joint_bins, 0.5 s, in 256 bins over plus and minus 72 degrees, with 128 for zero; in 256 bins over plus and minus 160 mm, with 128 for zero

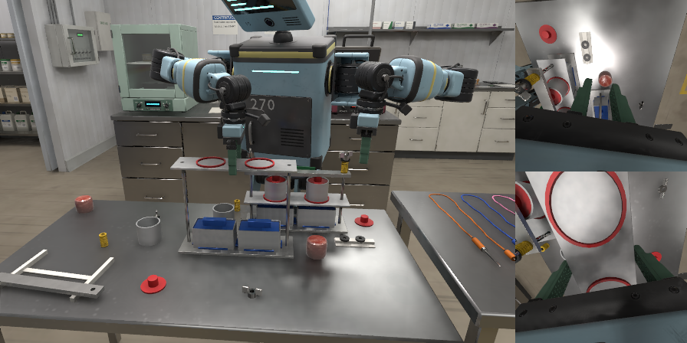R joints 109 10 -102 85 101 -81 -34, 457 -1 272, -1 -1 -100, 96 29 -1, 94. L joints 100 70 -83 120 94 -96 -40, 372 339 306, 0 -1 -100, 100 0 0, 29. Torso joints 512. Base. Camera 1275 376 587, -88 -33 -35, -35 94 0

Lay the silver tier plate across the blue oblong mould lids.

126 128 127 128 126 130 128 187 128 128 128 128 128 128 128 67 128 128 128 128
